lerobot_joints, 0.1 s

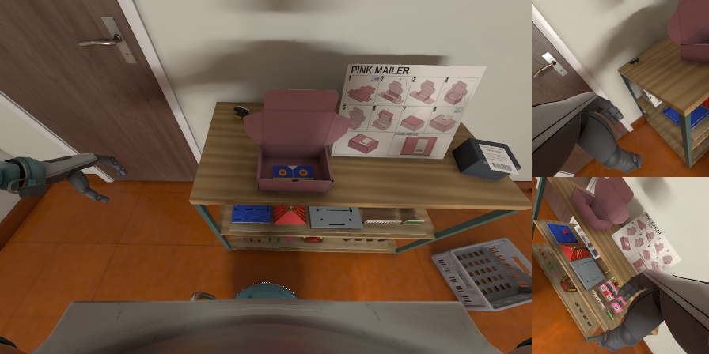R joints -42 22 86 124 90 -89 -47, 153 -543 913, 2 -10 -99, 98 20 0, 72, tips 15 3 124, 21 90 125, 4 90 125. L joints -23 66 31 119 75 -58 13, 416 413 880, -2 -21 -98, -100 9 0, 68, tips 15 -5 124, 21 -89 125, 4 -89 125. Torso joints 257. Base. Head 0 56. Camera 160 2 1299, 56 0 -83, 0 -100 0
{"right_j1.pos": -42.4, "right_j2.pos": 22.1, "right_j3.pos": 86.2, "right_j4.pos": 123.9, "right_j5.pos": 89.5, "right_j6.pos": -88.5, "right_j7.pos": -46.9, "right_grip.pos": 75, "right_thumb_x.pos": 15.2, "right_thumb_y.pos": 3.2, "right_thumb_z.pos": 124.4, "right_index_x.pos": 20.8, "right_index_y.pos": 90.2, "right_index_z.pos": 125.4, "right_middle_x.pos": 4.4, "right_middle_y.pos": 90.0, "right_middle_z.pos": 125.5, "left_j1.pos": -23.0, "left_j2.pos": 65.6, "left_j3.pos": 30.9, "left_j4.pos": 118.7, "left_j5.pos": 74.7, "left_j6.pos": -57.5, "left_j7.pos": 12.6, "left_grip.pos": 71, "left_thumb_x.pos": 15.3, "left_thumb_y.pos": -5.4, "left_thumb_z.pos": 124.5, "left_index_x.pos": 20.8, "left_index_y.pos": -88.6, "left_index_z.pos": 125.3, "left_middle_x.pos": 4.3, "left_middle_y.pos": -88.7, "left_middle_z.pos": 125.1, "t1.pos": 257.3, "forward.pos": 0.0, "left.pos": 0.0, "turn_left.pos": 0.0, "pan.pos": 0.1, "tilt.pos": 56.1}

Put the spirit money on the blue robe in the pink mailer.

{"right_j1.pos": -42.3, "right_j2.pos": 22.3, "right_j3.pos": 86.0, "right_j4.pos": 123.6, "right_j5.pos": 89.5, "right_j6.pos": -88.5, "right_j7.pos": -46.9, "right_grip.pos": 75, "right_thumb_x.pos": 15.3, "right_thumb_y.pos": 2.6, "right_thumb_z.pos": 124.3, "right_index_x.pos": 20.9, "right_index_y.pos": 90.1, "right_index_z.pos": 125.4, "right_middle_x.pos": 4.4, "right_middle_y.pos": 89.8, "right_middle_z.pos": 125.4, "left_j1.pos": -22.9, "left_j2.pos": 65.8, "left_j3.pos": 30.7, "left_j4.pos": 118.9, "left_j5.pos": 74.5, "left_j6.pos": -57.5, "left_j7.pos": 12.9, "left_grip.pos": 71, "left_thumb_x.pos": 15.4, "left_thumb_y.pos": -5.1, "left_thumb_z.pos": 124.5, "left_index_x.pos": 20.7, "left_index_y.pos": -88.2, "left_index_z.pos": 125.2, "left_middle_x.pos": 4.3, "left_middle_y.pos": -88.5, "left_middle_z.pos": 125.1, "t1.pos": 257.3, "forward.pos": -1.9, "left.pos": -31.3, "turn_left.pos": 1.6, "pan.pos": 0.1, "tilt.pos": 56.0}
